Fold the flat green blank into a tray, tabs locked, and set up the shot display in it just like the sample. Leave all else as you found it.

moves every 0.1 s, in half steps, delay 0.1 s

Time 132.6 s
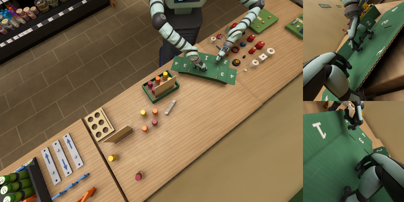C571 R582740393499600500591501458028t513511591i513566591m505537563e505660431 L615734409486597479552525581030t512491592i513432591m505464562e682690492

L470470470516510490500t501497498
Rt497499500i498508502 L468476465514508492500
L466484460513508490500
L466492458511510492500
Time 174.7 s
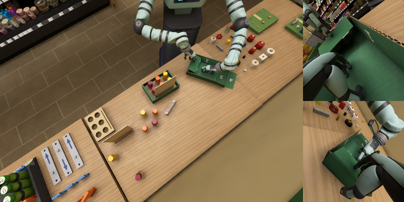C571 R560720404492600503592508462033t513512604i512579604m505537562e474674437 L596740386500600500596500471028t513489590i513433591m505464563e642686443

Ri500492501
Ri501489502
Ri502486502 Li498495502
Ri502484501
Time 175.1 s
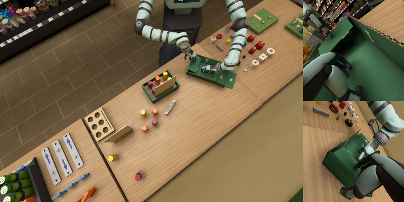C571 R560720404492600503592508462034t513512604i511580605m505537562e474674437 L596740386500600500596500471028t513489590i513433591m505464563e643686443

Ri502481501
Ri502479500
Ri503478500
Ri503477499
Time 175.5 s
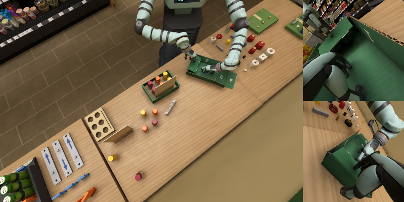C571 R560720403492600503592508462031t513512604i511575605m505537562e474674437 L596740386499600500596501471028t513488590i513432591m505464563e643686443

Ri503482498 Lt502502501
Ri502481498
R492512503503500506500
R492514503i503481498 Lt502503500
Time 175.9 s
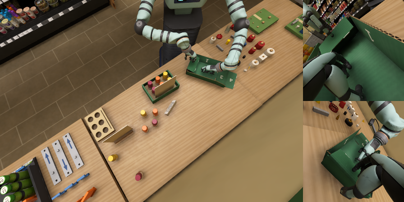C571 R560721403492600503592509462028t513512604i512570605m505537562e474674437 L596740386499600500596500471028t513488591i513432591m505464563e643686443

R490518501i503480498
R489522503
R489524503501500501500i503479497
R489528503501500501500 Lt503504500
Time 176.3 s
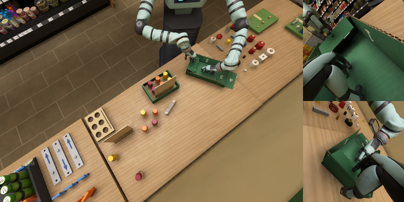C571 R560721403492600503592508462028t513512604i512570605m505537562e474674437 L596740386499600500596500471028t513488590i513432591m505464563e643686443

R489530503501500501500i503478497
R486532503
R489522503501500501500i503480497
R492520503500500500500 Li499498502
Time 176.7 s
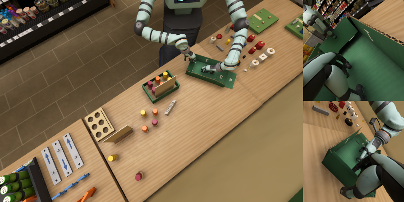C571 R560724403495600502592506462027t513512604i513567605m505537562e473677438 L596740386499600500596501471029t514488590i513430591m505464563e643686443

R490522501500500500500 Li499499502
Lt501505500i499500502
hold
R490518504 Lt500505500i499501502
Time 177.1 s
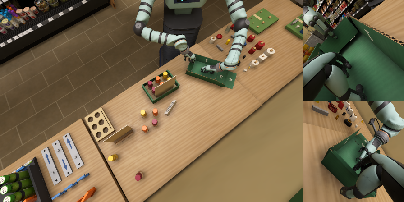C571 R560725403497600501592503462026t513512604i513566605m505537562e472678439 L596740386499600500596501471029t514489591i513430591m505464563e643686443

Ri502482497
hold
Li499501502
R490516501501500504500t500503500i501490499
R494512500501506507500t500505500i500498500 L504516501i500502502
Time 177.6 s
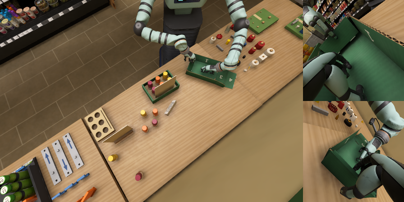C571 R560725403497600501592503462026t513512604i513565605m505537562e472679439 L596740386499600500596501472029t514489591i513431592m505464563e643686443

R499508496506510511500i499500500 L504518501t499504500
R504508493507508516500t500504500i499500500
R507506493507504518500t500504500i500499500 Li500501501
R508504494511500523500i500499500
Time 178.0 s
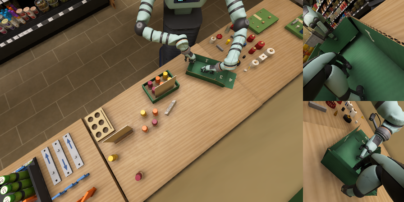C571 R560725403491600504590509457023t513517604i513569605m505537562e475677437 L595740386499600500596500472030t514490591i513432592m505464563e643686443

R510504496513500524500t500503500 Lt499502499
R510504496511500525500t500503500
R508504494510500521500t500503500 Lt498502499
R507504496506500514500t500503500
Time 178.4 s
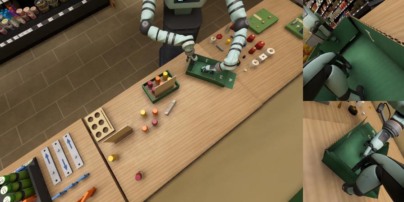C571 R562726402475596512587528459020t513520604i513569605m505537562e485671433 L595740386500600500596500472029t514490591i513432592m505464563e643686443

R503504497503500508500t500503500 Li500502501
R501504499t500503500 Lt498502499
R500504500t500503500
R497504500
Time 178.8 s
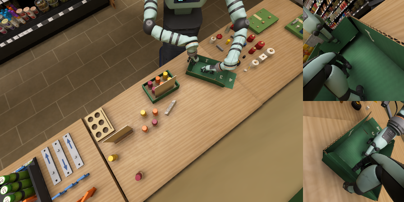C571 R563726402468594515584535459016t513524604i513568605m505537562e490670432 L595740386500600500596500472029t514490591i513432591m505464563e643686443

R497506500499500496500t499502500 Lt497501499
R496504501496500490500t499503500
R496502501494500486500i500500501 Li500503501
R494502503492500480500t500503500
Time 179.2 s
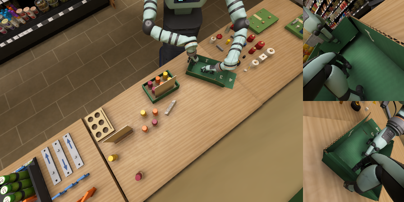C571 R562727402472595513586531459013t513527604i513568605m505537562e488671433 L595740386500600500596500472029t513489590i513431591m505464563e643686443

R494502503489500477500t500503500
R493502501489500475500t500503500
R494504500490500476500t500503500i501500500 Lt497501500i500504501
R496504501493500484500t500503500
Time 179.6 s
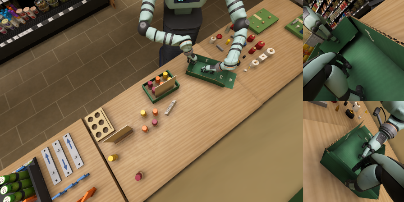C571 R562727402488599506589514457011t513530604i512570606m505537562e479676436 L595740386500600500596500472029t513489590i513431591m505464563e643686443

Rt500503500i500501500
Rt500503500
Rt500503500 Li500504501
R499502499501500501500t500504500 Lt497500500
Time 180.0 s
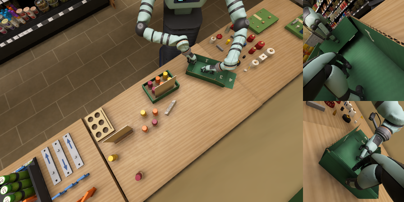C571 R562727402494600502590506457009t513533604i513572605m505537561e476678438 L595740386500600500596500472029t513490591i513431591m505464563e643686443

R501500499503500506500t501505498i501493500 Li500505501
R503498497506500511500m500500499
R506496497507500516500t500505498i500491500
R507496496510500518500t500505498
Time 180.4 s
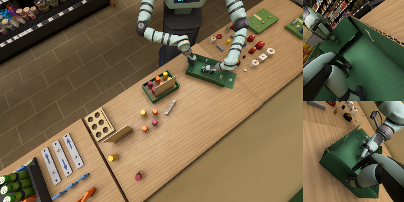C571 R562727402490599505590511457006t513535604i513570606m505537561e478677436 L595740386500600500596500472029t513490591i513432591m505464563e643686443

R506496497510500521500t500506498m500500499
R506496497510500521500t501509497i501493499m500500498
R506498497510500518500t501510496i501491499
R503500497507500516500t501512496i501490499 Lt497499500
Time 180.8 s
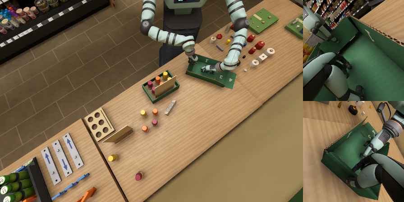C571 R562726402475596512587527459006t513535604i512568606m505537560e486672433 L595740386500600500596500472029t513490591i513432591m505464563e643686443

R501500499504500510500t501513495i501490499m500500499
Rt501514495i501489499
Rt501515494i501488499m500500499
R500500500499500499500t501516493i501487498m500500499
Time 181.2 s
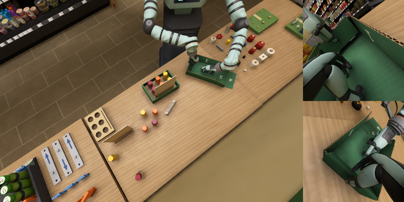C571 R562726402468594515585535460005t513535604i513567605m505537558e490670432 L596740386500600500596500472028t513489591i513432591m505464563e643686443

R499500501496500493500i501485498m500500499
R497500500493500484500t502517493i502484498m500500499
R497500500490500476500t502518492m500500499
R496498501489500475500t502520491i502482497m500500499
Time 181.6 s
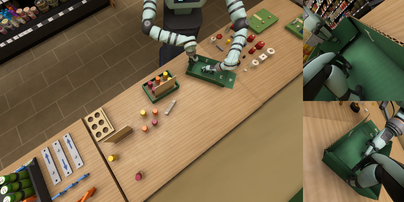C571 R562726402475596512587528459003t513536604i513566605m505537557e486671433 L596740386499600500596500472028t512489590i513432591m505464563e643686443

R497500500493500484500t502521490i501482496m500500499
R501500499t503522490i502481496m500500499 Lt498500499
Rt503522489i502480495m500500499 Lt499500499i500504501
Rt503524489i502479495
